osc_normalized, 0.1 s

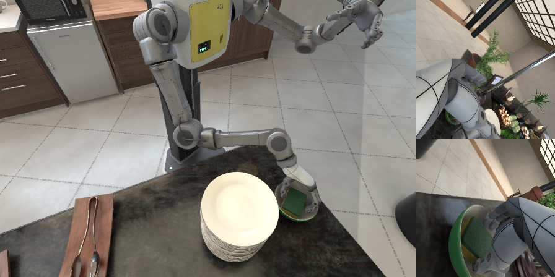R 736 -183 60, 22 -33 -92, 96 23 15, 70, tips 12 7 134, 25 94 135, 6 94 135, -11 94 131. L 582 91 530, -10 -99 -13, -98 8 18, 104, tips 9 10 133, 25 -112 135, 7 -113 135, -11 -113 131. Camera 726 -634 756, -45 47 -76, 71 70 2

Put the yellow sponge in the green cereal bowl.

[0.000, 0.000, 0.031, 0.000, 0.000, 0.000, -0.33, 0.000, 0.000, 0.000, 0.000, 0.000, 0.000, 0.000, 0.000, 0.000, 0.000, 0.000, 0.000, 0.000, 0.000, 0.000, 0.000, 0.000, 0.000, -1.00, 0.000, 0.000, 0.000, 0.000, 0.000, 0.000, 0.000, 0.000, 0.000, 0.000, 0.000, 0.000]
